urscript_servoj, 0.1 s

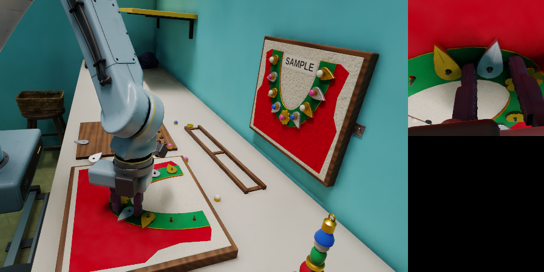R joints 26 37 -18 115 11 36 53, 417 -289 45, 0 0 -100, -87 50 0, 31. Torso joints 480. Base. Camera 371 -696 385, 36 84 -41, 93 -36 8
servoj([0.4482, 0.6393, -0.3095, 2.0092, 0.1959, 0.6352, 0.9177])
rq_move(146)
set_torso([0.480])
set_base([0.000, 0.000, 0.0000])

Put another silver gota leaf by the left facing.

servoj([0.4306, 0.6080, -0.3156, 2.0260, 0.1753, 0.6498, 0.9114])
rq_move(136)
